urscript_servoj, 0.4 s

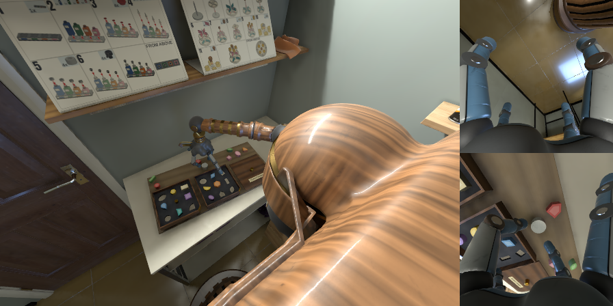R joints 67 65 -95 95 65 -88 118, 652 -428 74, -1 1 -100, 3 -100 -1, 57, tips 0 -38 179, 140 0 163, 0 39 179, -145 0 158. L joints 24 76 91 140 -80 -100 -73, 89 613 264, 0 0 -100, 0 -100 0, 195, tips 0 110 179, 110 0 179, 0 -110 179, -110 0 179. Torso joints 461. Base. Head -47 47. Camera 91 -58 855, 46 -50 -73, -73 -68 0
servoj([1.1756, 1.1324, -1.6612, 1.6542, 1.1348, -1.5295, 2.0514]) # right
rq_move(180) # right
set_thumb([0.000, -0.038, 0.179]) # right
set_index([0.140, 0.000, 0.163]) # right
set_middle([0.000, 0.039, 0.179]) # right
set_ring([-0.145, 0.000, 0.158]) # right
servoj([0.4115, 1.3254, 1.5802, 2.4408, -1.4039, -1.7534, -1.2674]) # left
rq_move(0) # left
set_thumb([0.000, 0.110, 0.179]) # left
set_index([0.110, 0.000, 0.179]) # left
set_middle([0.000, -0.110, 0.179]) # left
set_ring([-0.110, 0.000, 0.179]) # left
set_torso([0.461])
set_base([0.000, 0.000, 0.0000])
set_head([-0.8193, 0.8206])

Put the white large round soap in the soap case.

servoj([1.1712, 1.1202, -1.6673, 1.6327, 1.1111, -1.5115, 2.0480]) # right
set_thumb([0.000, -0.039, 0.179]) # right
set_index([0.146, 0.000, 0.157]) # right
set_base([0.000, 0.000, 0.0001])
set_head([-0.8176, 0.8206])
